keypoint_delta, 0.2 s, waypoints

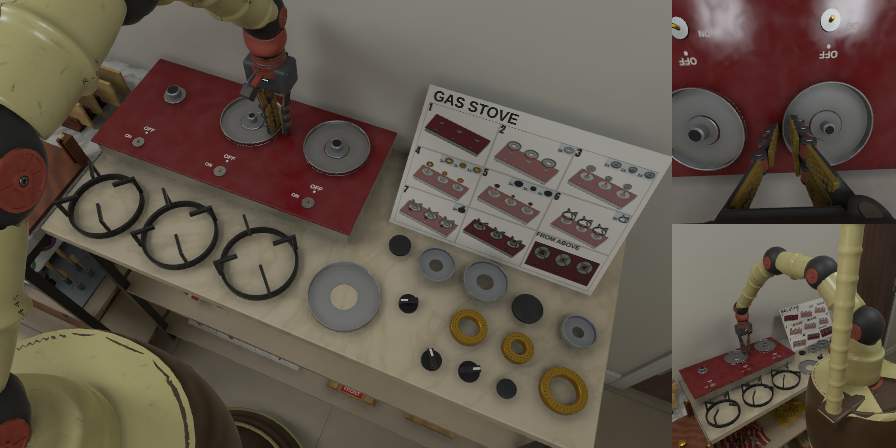R -134 836 738, 0 100 0, -92 0 39, 18. Base. Camera 1790, -1 87 50, 100 1 0

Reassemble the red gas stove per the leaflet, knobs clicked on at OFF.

R526468451504500496496500500 B501500501
